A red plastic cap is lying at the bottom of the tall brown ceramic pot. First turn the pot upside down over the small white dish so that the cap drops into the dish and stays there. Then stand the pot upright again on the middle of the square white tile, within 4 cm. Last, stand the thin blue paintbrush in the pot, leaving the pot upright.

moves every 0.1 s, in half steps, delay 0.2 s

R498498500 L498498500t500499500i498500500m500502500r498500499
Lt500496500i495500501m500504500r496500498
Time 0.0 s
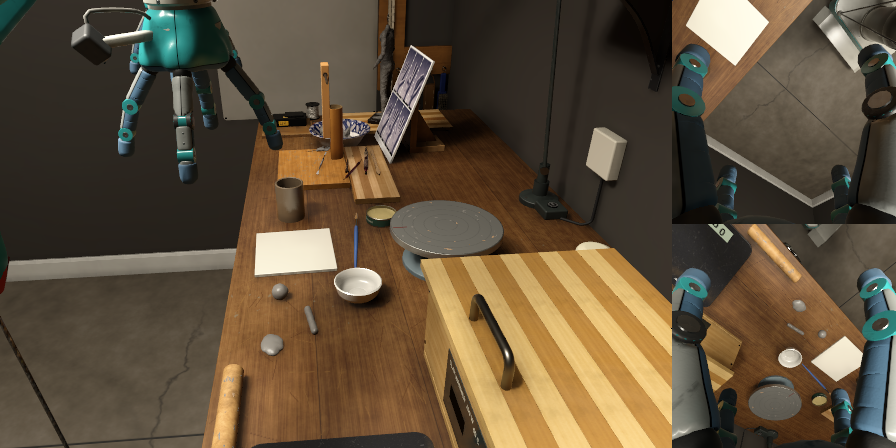C529 R465546374500600500493500600126t500427623i572500623m500572623r428500623e445506306 L444543446500600500507500400126t500573623i573500623m500427623r427500623e383504484

Lt500489503i480500505m500505501
Lt500488503i480500505m500506501
Lt500488502i480500503m500507500
Lt500491501i480500502
Lt500493500i480500500m500506500
Lt500493500i480500499m500507500
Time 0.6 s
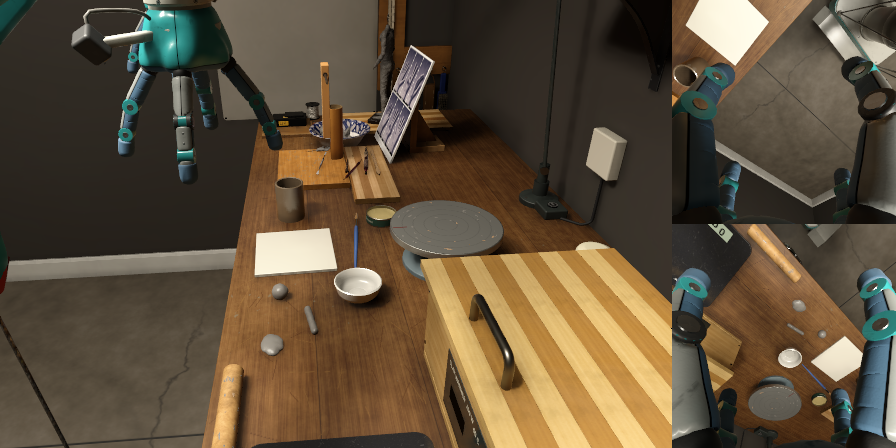C529 R465546374500600500493500600126t500427623i572500623m500572623r428500623e445506306 L444543446500600500507500400115t500562626i556500628m500433624r424500621e383504484

Lt500493499i480500497m500507500
Lt500493498i481500495m500507499
Lt500492498i485500496
Lt500493498
hold
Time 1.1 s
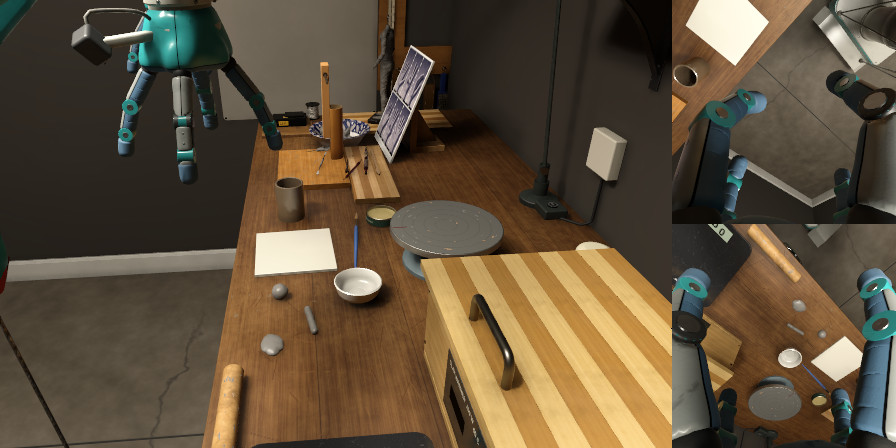C529 R465546374500600500493500600126t500427623i572500623m500572623r428500623e445506306 L444543446500600500507500400090t500548625i525500626m500445624r424500621e383504484

hold
hold
L498496498
L498494498
hold
hold
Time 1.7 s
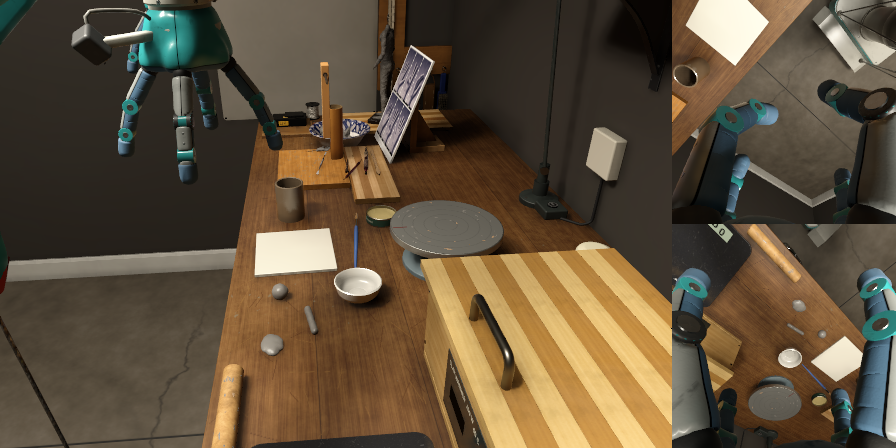C529 R465546374500600500493500600126t500427623i572500623m500572623r428500623e445506306 L443543446500600500507500400081t500541623i516500623m500447623r424500621e383504484

hold
L496498501
L496502499496496503500
L495510495491492507500
L495518491488488512500
L492522487482482515500
L489526481477474522500
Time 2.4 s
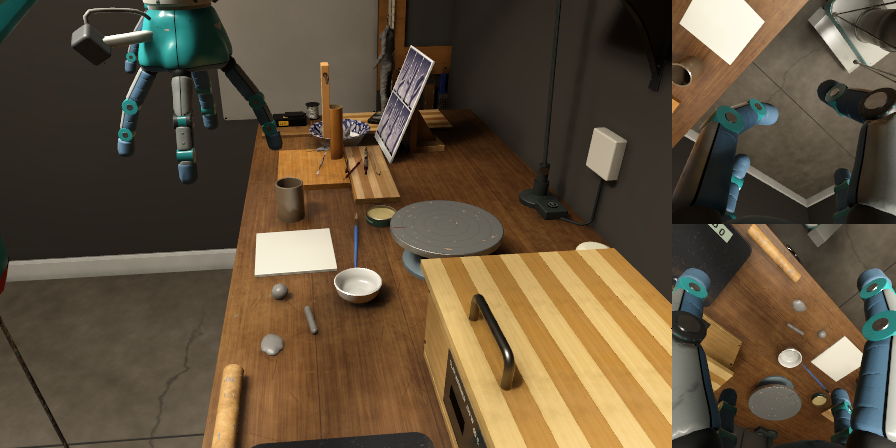C529 R465546374500600500493500600126t500427623i572500623m500572623r428500623e445506306 L443544445498600497510497401081t500541623i516500623m500447623r424500621e383504484

L489530479472468527500
L490534475468464531500e511522508
L490532475467458537500e514528510
L492530475466452544500e512530510
L496528474465446548500e508530511
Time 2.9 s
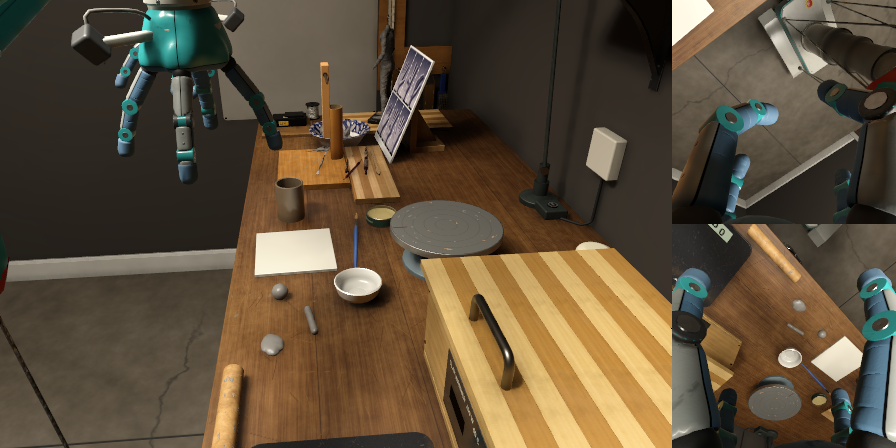C529 R465546374500600500493500600126t500427623i572500623m500572623r428500623e445506306 L440552440480594472537481409081t500541623i516500623m500447623r424500621e385508485

L503526477463440552500e506532511
L509522482462436558500e506532511
L517522489463434562500e504534512
L526522500464432566500e500536512
L534524511462430572500e496538513
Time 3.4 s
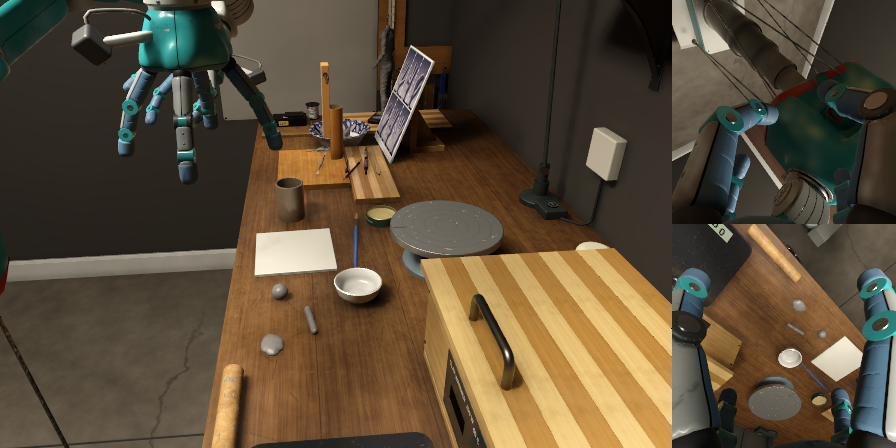C529 R465546374500600500493500600126t500427623i572500623m500572623r428500623e445506306 L440558433468568434580483443081t500541623i516500623m500447623r423500621e387516488

L542528526463430574500e494540513
L547534541463430574500e490536512
L547542556463430576500e487532510
L545550568461430577500e485532510
L539558583461432573500e481534511
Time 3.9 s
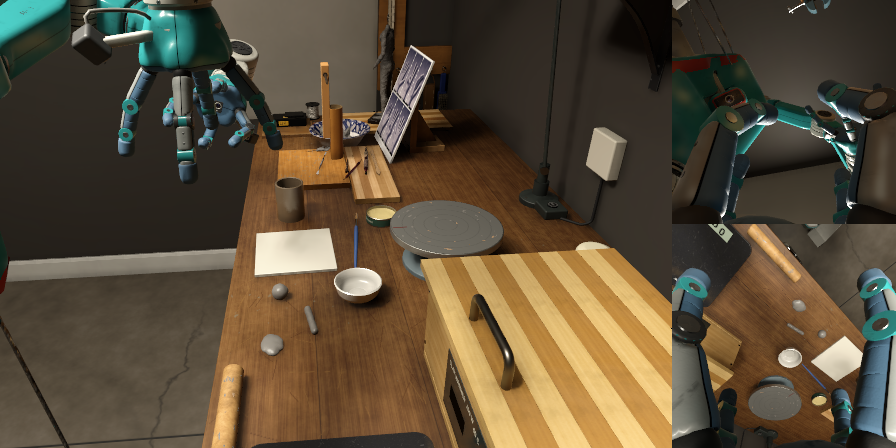C529 R465546374500600500493500600126t500427623i572500623m500572623r428500623e445506306 L452566437497519402591542505081t500541623i515500623m500447623r423500621e387526491

L530564592462436569500e479530509
L522570602462438567500e479526507
L510572606463440560500e479526507
L498572604466442554500
L487570601467446550500
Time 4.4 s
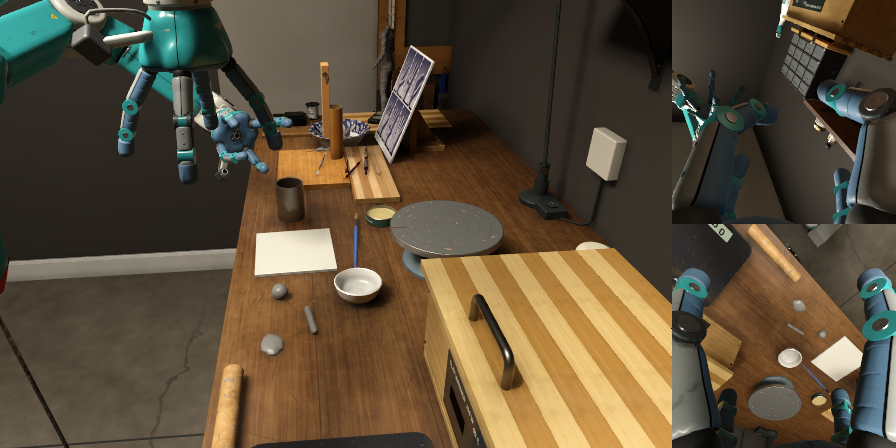C529 R465546374500600500493500600126t500427623i572500623m500572623r428500623e445506306 L463580457545501411539590520081t500541623i515500623m500447623r423500621e382534494

L478566596470450543500
L473560589473456536500
L470550579476460530500
L470542567479466523500e480512503
L472534555485472519500
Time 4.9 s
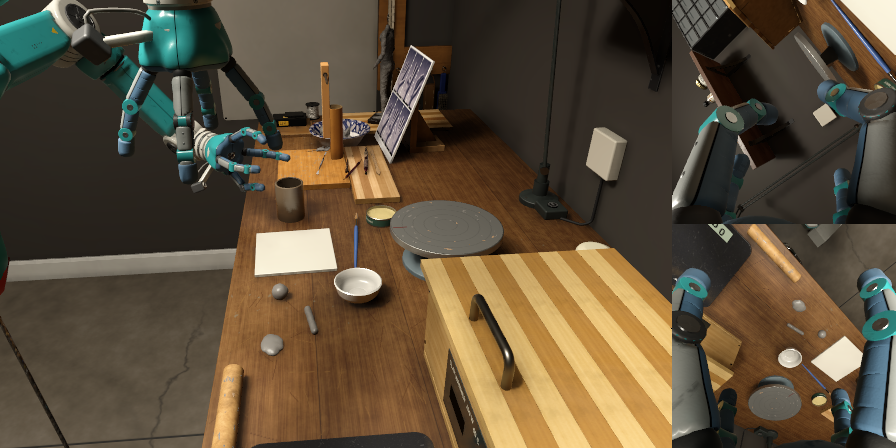C529 R465546374500600500493500600126t500427623i572500623m500572623r428500623e445506306 L461602488583509446485599493081t500541623i515500623m500447623r423500621e377539495

L478524540490480514500
L486514526493486507500
L492506513497492505500
hold
L498496500500500500500
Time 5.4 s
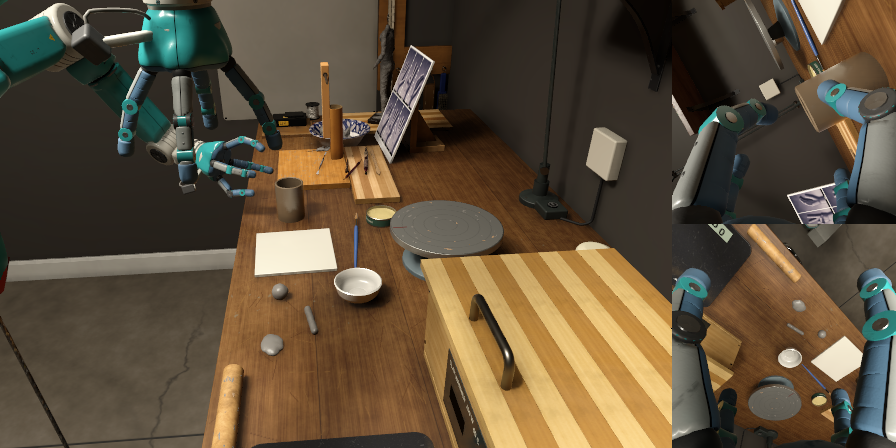C529 R465546374500600500493500600126t500427623i572500623m500572623r428500623e445506306 L455611502592517464473593474081t500541623i515500623m500447623r423500621e374541496

hold
L500498498
hold
hold
hold
L500496498
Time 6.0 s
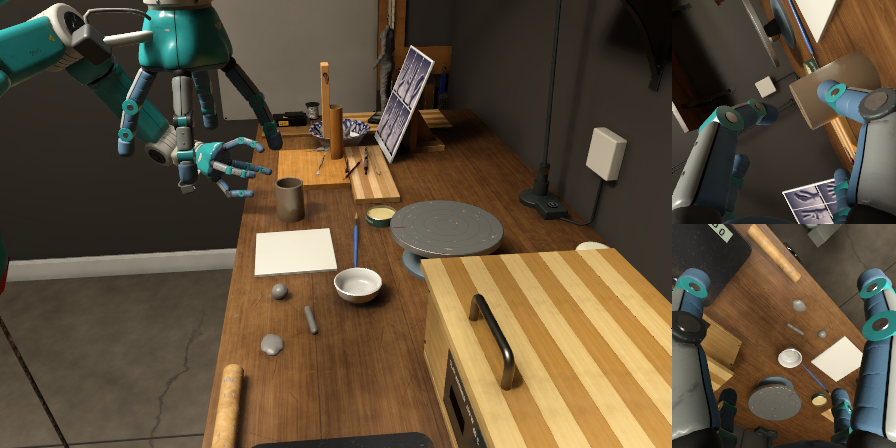C529 R465546374500600500493500600126t500427623i572500623m500572623r428500623e445506306 L455611502592518465472592474081t500541623i515500623m500447623r423500621e374541496

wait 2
L500498500
hold
L504504497
L507510495
L515520492
L523528490
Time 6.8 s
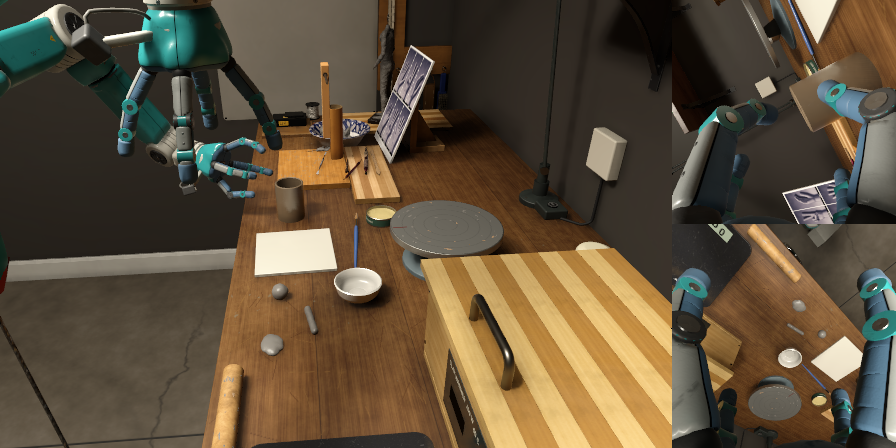C529 R465546374500600500493500600126t500427623i572500623m500572623r428500623e445506306 L456612502592518465472592474081t500541623i515500623m500447623r423500621e374541496

L530528487
L534524487
L535516489
L533510491
L529504494
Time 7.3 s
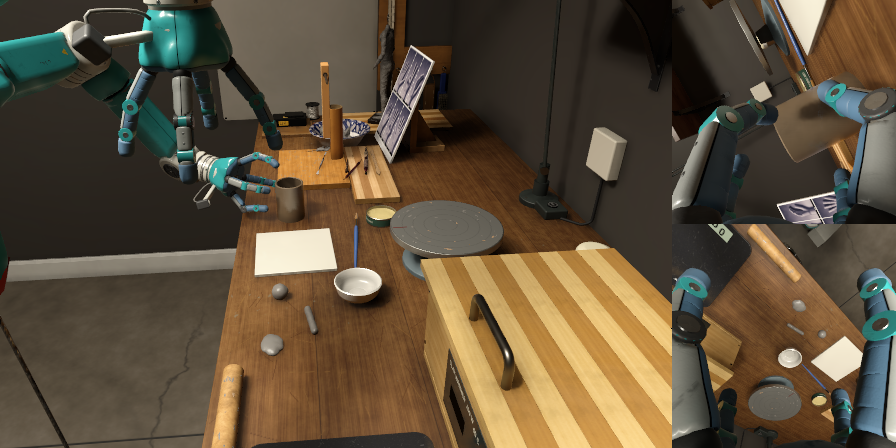C529 R465546374500600500493500600126t500427623i572500623m500572623r428500623e445506306 L463619498592518465472592474081t500541623i515500623m500447623r423500621e379548495

L524502496
L516500498
L508498501
L502496500
hold
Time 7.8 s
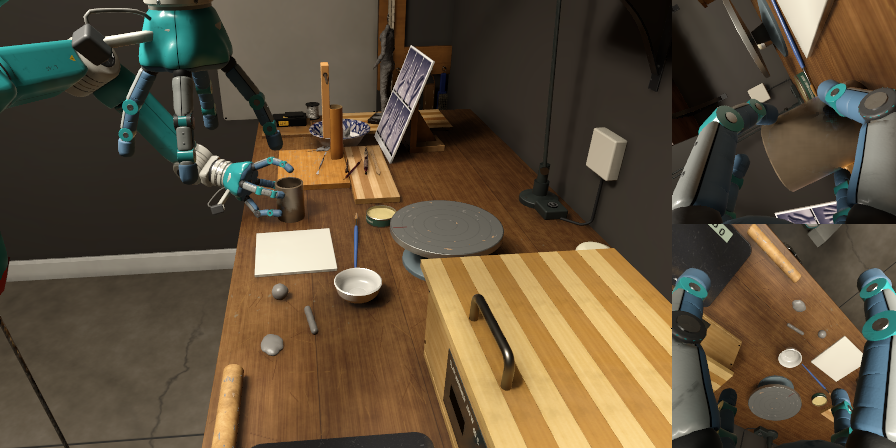C529 R465546374500600500493500600126t500427623i572500623m500572623r428500623e445506306 L470621497592518465472592474081t500541623i515500623m500447623r423500621e383552494

hold
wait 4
L498498502
hold
hold
hold
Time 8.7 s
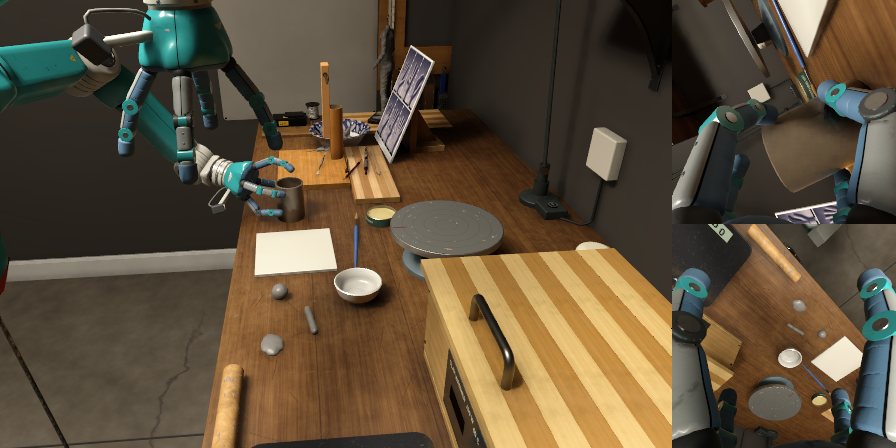C529 R465546374500600500493500600126t500427623i572500623m500572623r428500623e445506306 L470620498592518465472592474081t500541623i515500623m500447623r423500621e383552494

Li496500500r506500501
Lr516500505
Lr520500506
Li501500499r520500504
Lr520500503
Li497500499r520500502
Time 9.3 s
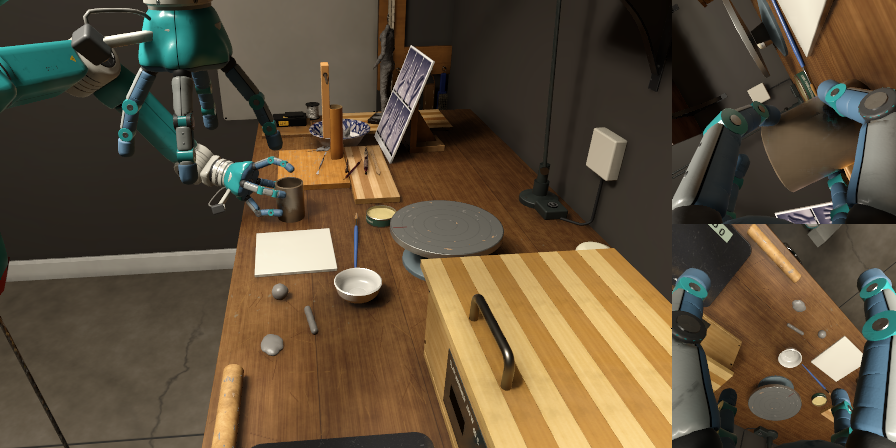C529 R465546374500600500493500600126t500427623i572500623m500572623r428500623e445506306 L470621498592518465472592474081t500541623i513500624m500447623r438500626e384552494

L498496498i492500498r520500501
Li489500498r520500501
Li488500497
Lt500498499i486500495
Li483500492
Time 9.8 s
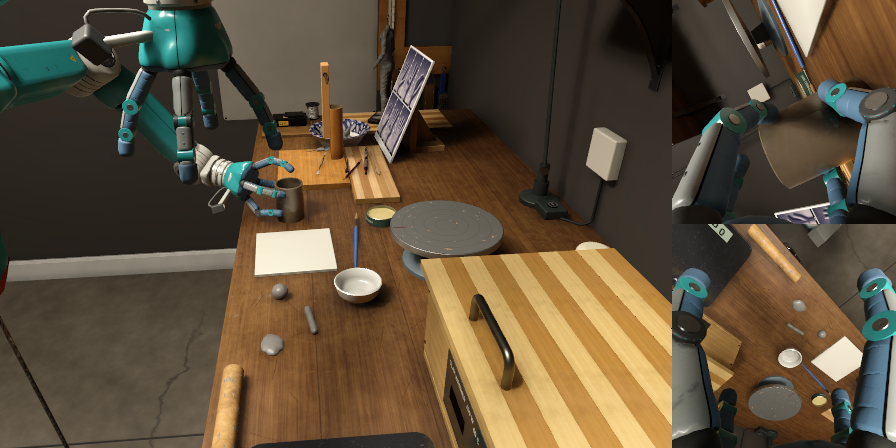C529 R465546374500600500493500600126t500427623i572500623m500572623r428500623e445506306 L470621498592518465472592474081t500542623i515500625m500447623r444500627e383552494

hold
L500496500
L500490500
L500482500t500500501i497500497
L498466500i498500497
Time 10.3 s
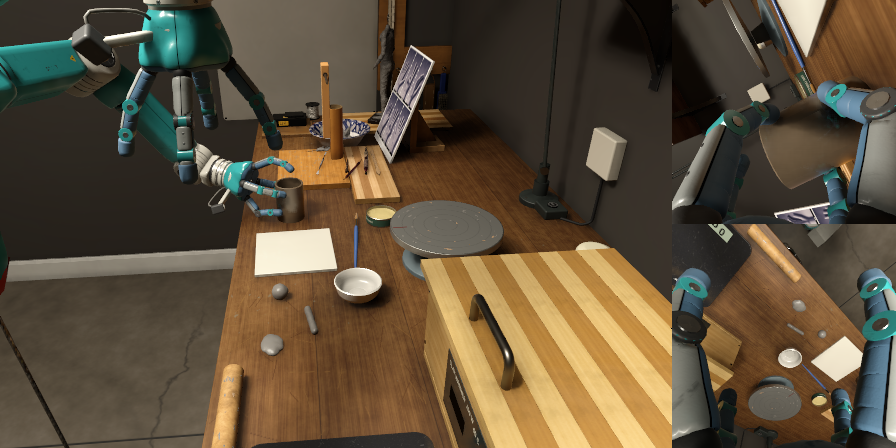C529 R465546374500600500493500600126t500427623i572500623m500572623r428500623e445506306 L470621498592518465472592474080t500541623i514500625m500447623r443500627e383552494

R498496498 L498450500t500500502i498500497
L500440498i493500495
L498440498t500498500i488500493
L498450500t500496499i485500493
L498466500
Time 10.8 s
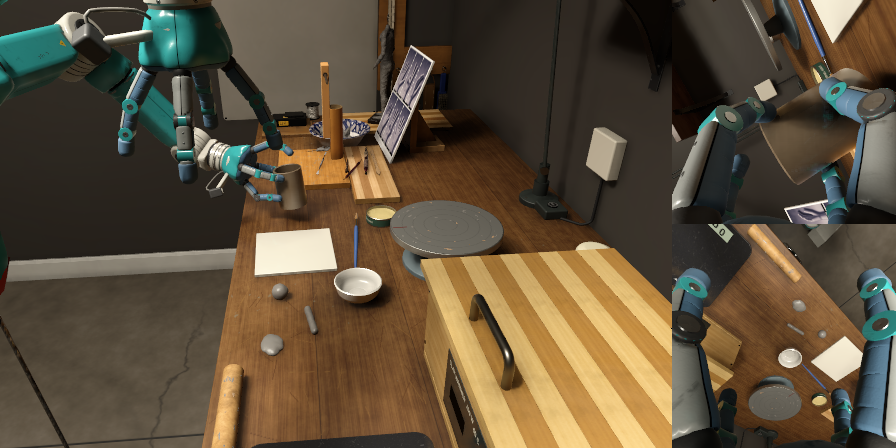C529 R465546374500600500493500600126t500427623i572500623m500572623r428500623e445506306 L470610497592518465472592474083t500543625i517500624m500447623r446500627e380545495

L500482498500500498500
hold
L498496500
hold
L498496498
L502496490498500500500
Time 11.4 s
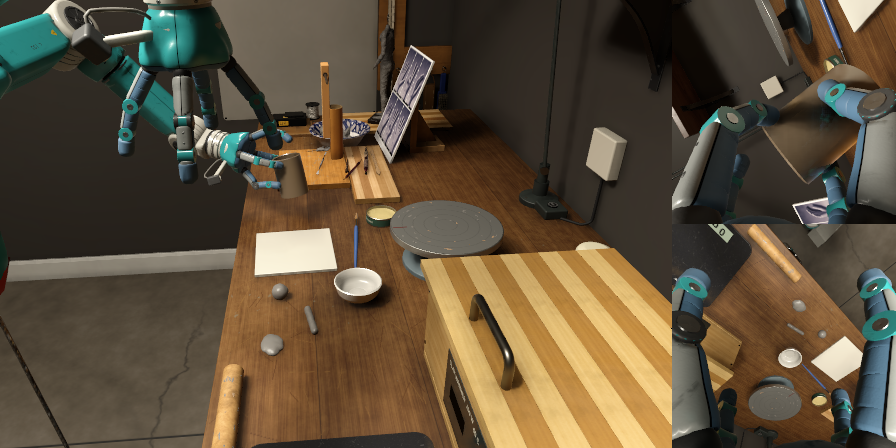C529 R465546374500600500493500600126t500427623i572500623m500572623r428500623e445506306 L470604497592517465473592473081t500542624i514500623m500447623r445500627e377540495

L507496479496498501500
L514494457492496501500
L519492440488494502500
L526492421486492502500
L531492408484490504500e514498498
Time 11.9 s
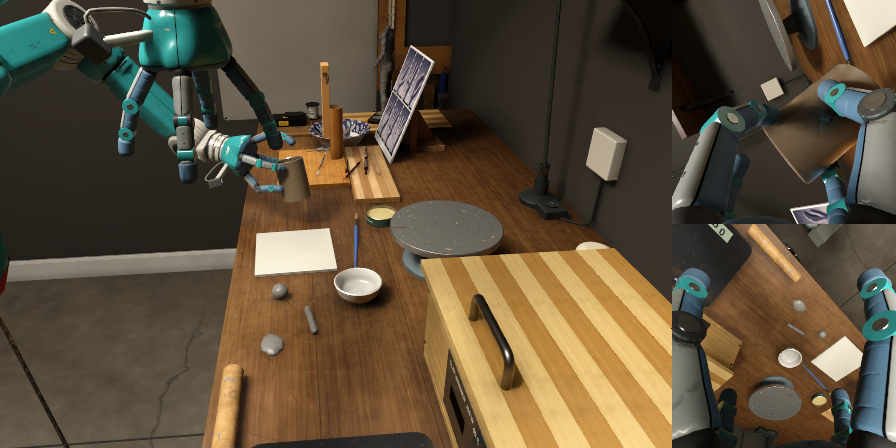C529 R465546374500600500493500600126t500427623i572500623m500572623r428500623e445506306 L472604491593517466472591469081t500542624i514500623m500447623r445500627e377539495

L534492402483490505500
L534490404481490505500
L532492404479490505500
L532492404478490503500
L534494404474490504500
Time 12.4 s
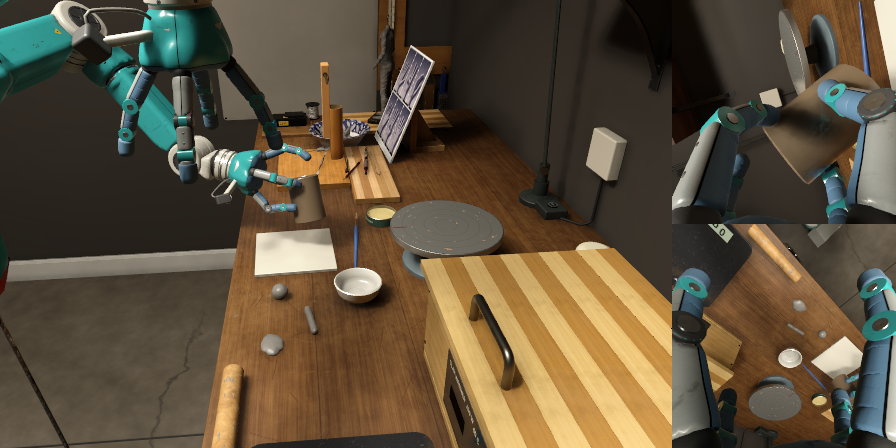C529 R465546374500600500493500600126t500427623i572500623m500572623r428500623e445506306 L481602467595516472472583452081t500542624i514500623m500447623r445500627e381540495

L532496406470488505500e556534485
L533498408464488505500e562538480
L531500410460488506500e561544477
L531502408458488506500e563546472
L531500410458488504500
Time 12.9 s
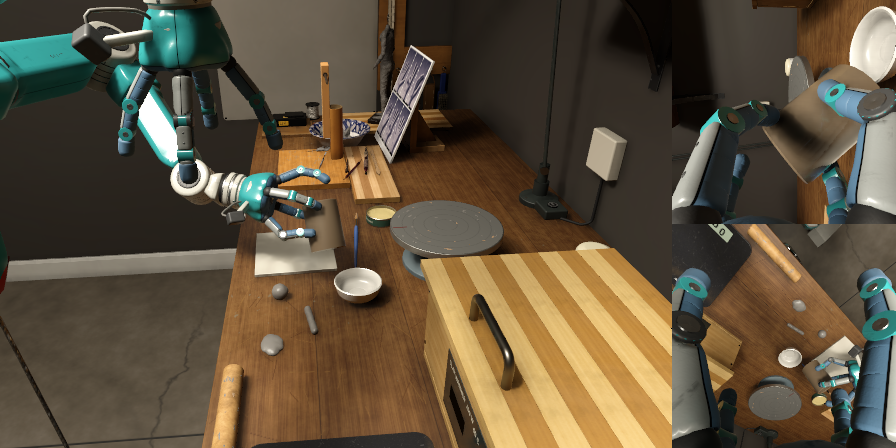C529 R465546374500600500493500600126t500427623i572500623m500572623r428500623e445506306 L490602441597514478474565428081t500542624i514500623m500447623r445500627e393549492

L531502410458488504500
L529502413458488506500t500500499
L525502423464488505500
L521500436470490505500t500499498
L513498455478494503500
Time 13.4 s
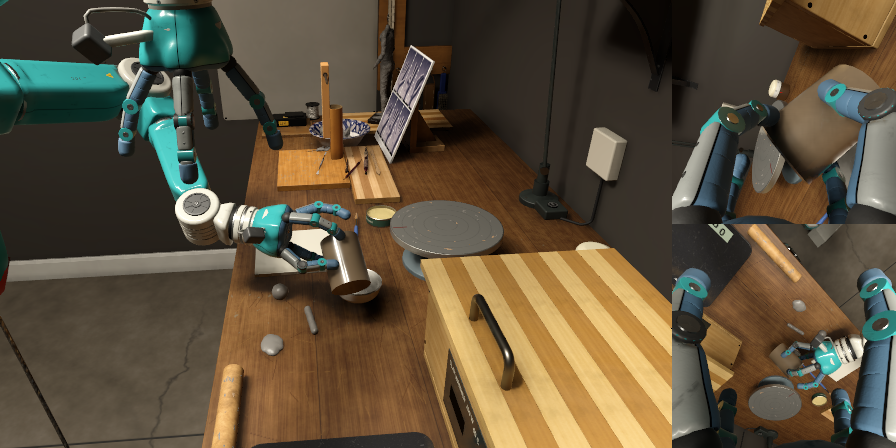C529 R465546374500600500493500600126t500427623i572500623m500572623r428500623e445506306 L498604419598512483480535408081t500542624i514500623m500447623r445500627e410562482

L508496471486496500500t500497499
L504496485t500497500
hold
hold
hold
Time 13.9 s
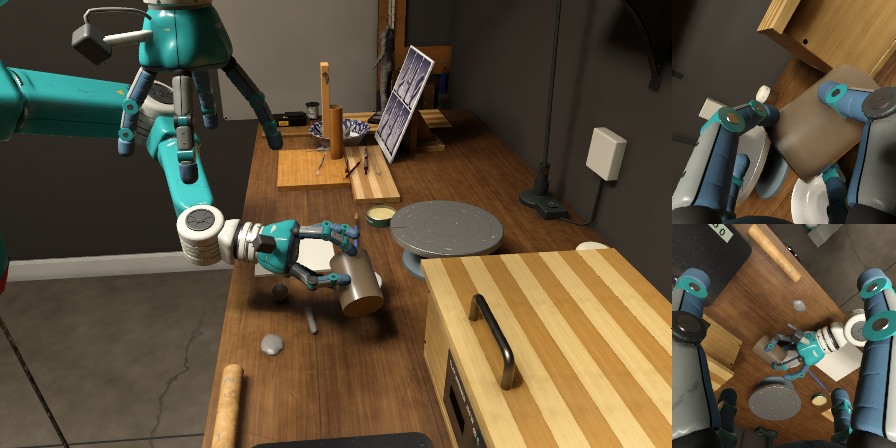C529 R465546374500600500493500600126t500427623i572500623m500572623r428500623e445506306 L502604408598512487485517403080t500541622i514500623m500447623r445500627e417570475

L499496504494500501500
L500498510488500500500e495498505
L501502520478498501500
L502502528468496503500
L503504536458496502500
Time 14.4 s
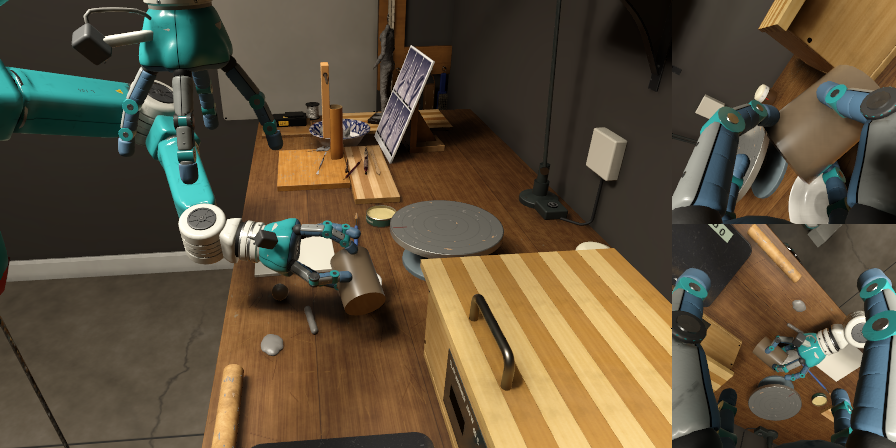C529 R465546374500600500493500600126t500427623i572500623m500572623r428500623e445506306 L502604410598511486485511402080t500540622i514500623m500447623r445500627e416570475

L504504540452496501500
L504506542450496502500
L504504538450496502500
L503504534450496502500
L503504530450496502500e477518506
